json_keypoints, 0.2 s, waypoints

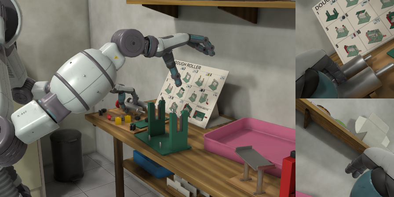R 629 -546 1203, 65 2 -76, 76 1 65, 119, tips 21 -14 152, 30 130 154, 6 130 155. L 663 198 840, 24 10 -96, -91 -31 -26, 36, tips 21 -32 153, 29 -88 155, 5 -89 153. Camera 60 -1564 1433, 36 89 -28, 93 -38 -1
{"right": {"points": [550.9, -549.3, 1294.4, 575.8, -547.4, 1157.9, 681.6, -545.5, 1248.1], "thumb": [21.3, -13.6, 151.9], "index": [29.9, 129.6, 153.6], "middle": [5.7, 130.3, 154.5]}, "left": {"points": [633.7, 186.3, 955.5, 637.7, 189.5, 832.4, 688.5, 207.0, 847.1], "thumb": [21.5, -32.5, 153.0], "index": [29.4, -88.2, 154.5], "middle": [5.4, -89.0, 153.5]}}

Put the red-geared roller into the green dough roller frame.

{"right": {"points": [550.8, -549.2, 1294.0, 575.9, -547.2, 1157.6, 681.5, -545.5, 1247.9]}, "left": {"points": [634.3, 183.7, 975.2, 644.5, 188.9, 854.0, 682.1, 201.8, 864.6], "thumb": [24.8, -65.4, 142.0], "index": [29.0, -64.9, 148.4], "middle": [5.8, -78.6, 150.6]}}
